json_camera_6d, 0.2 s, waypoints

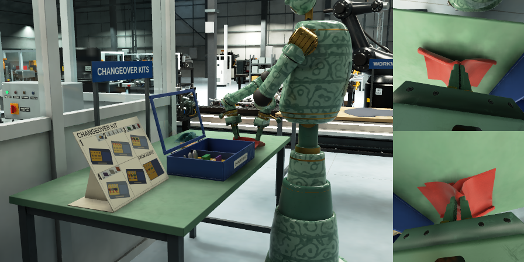R 233 31 2318, 22 98 4, 53 -15 83, 10. L 344 42 2255, -21 93 30, -53 14 -83, 2. Base. Camera 504, -1 -98 -17
{"right": {"position": [0.233, 0.031, 2.318], "rotation": [-0.818, 0.161, 0.553, 0.533, -0.153, 0.832], "gripper": 0.010}, "left": {"position": [0.344, 0.042, 2.255], "rotation": [0.820, 0.332, -0.467, -0.533, 0.145, -0.833], "gripper": 0.002}, "base": [0.000, 0.000, 0.000]}

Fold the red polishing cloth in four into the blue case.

{"right": {"position": [0.233, 0.032, 2.318], "rotation": [-0.818, 0.160, 0.552, 0.532, -0.154, 0.833], "gripper": 0.005}, "left": {"position": [0.343, 0.044, 2.255], "rotation": [0.820, 0.332, -0.467, -0.533, 0.144, -0.834], "gripper": 0.001}, "base": [0.000, 0.000, 0.000]}
